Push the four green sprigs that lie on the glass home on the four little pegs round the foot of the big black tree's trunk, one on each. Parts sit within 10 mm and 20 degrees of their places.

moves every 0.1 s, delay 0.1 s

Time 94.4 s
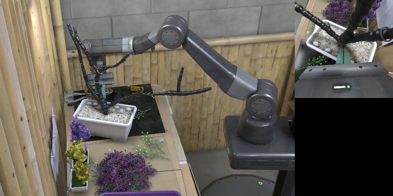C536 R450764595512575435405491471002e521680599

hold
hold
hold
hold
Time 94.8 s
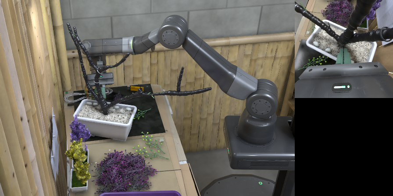C536 R450764595512575435405491471002e521680599

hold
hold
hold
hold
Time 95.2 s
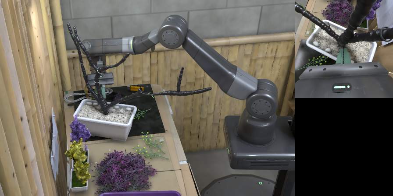C536 R450764595512575435405491471002e521680599

R501499499
R501499498
R502500498
hold
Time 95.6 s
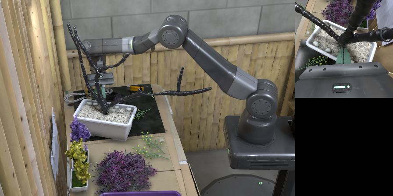C536 R450764595512575435405491471002e521680599

R501499499
R501499499
hold
hold
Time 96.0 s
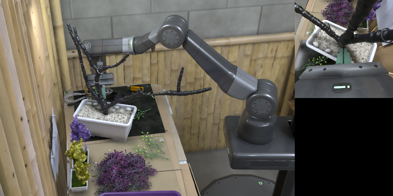C536 R450764595512575435405491471002e521680599

hold
hold
hold
hold
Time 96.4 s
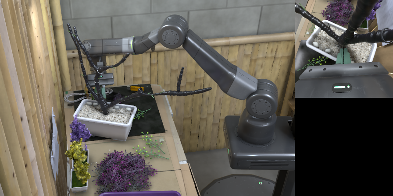C536 R450764595512575435405491471002e521680599

hold
hold
hold
hold
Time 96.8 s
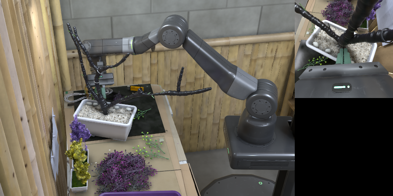C536 R450764595512575435405491471002e521680599

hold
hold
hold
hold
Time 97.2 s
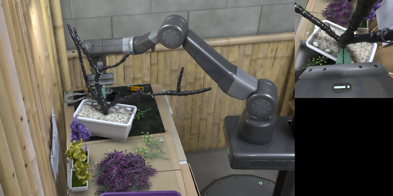C536 R450764595512575435405491471002e521680599

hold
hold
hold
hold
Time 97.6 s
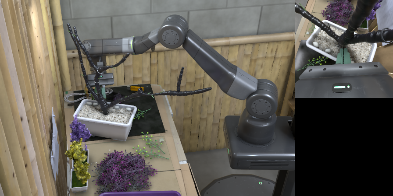C536 R450764595512575435405491471002e521680599

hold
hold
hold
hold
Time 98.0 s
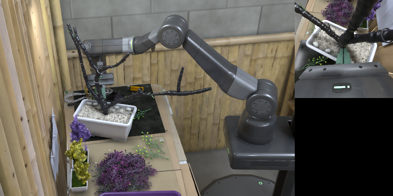C536 R450764595512575435405491471002e521680599

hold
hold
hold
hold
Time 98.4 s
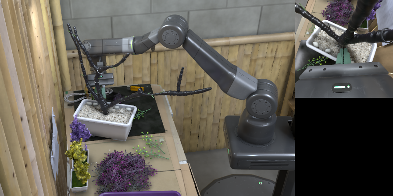C536 R450764595512575435405491471002e521680599

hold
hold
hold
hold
